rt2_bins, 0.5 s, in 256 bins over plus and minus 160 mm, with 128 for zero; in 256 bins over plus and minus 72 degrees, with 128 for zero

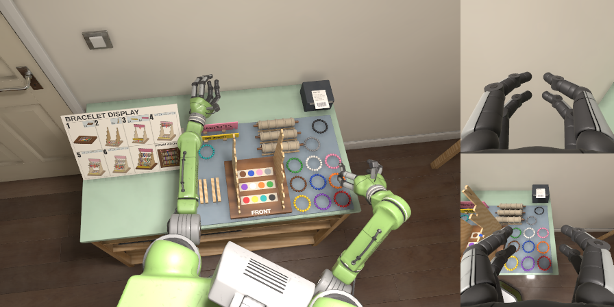R 580 -217 303, 69 33 -64, 44 -90 1, 78, tips 19 -47 147, 18 47 147, -18 47 146, -18 -47 147. L 756 359 297, 99 8 8, 11 -58 -81, 18, tips 18 17 146, 18 -17 147, -18 -17 147, -18 17 147. Base. Camera -11 29 1474, 40 13 -91, 32 -95 1

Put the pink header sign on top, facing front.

0 128 128 128 128 128 128 96 128 128 128 128 128 128 128 128 128 128 128 128 146 74 49 126 176 100 218 128 128 128 128 128 128 128 128 128 128 128 128 128 128 128
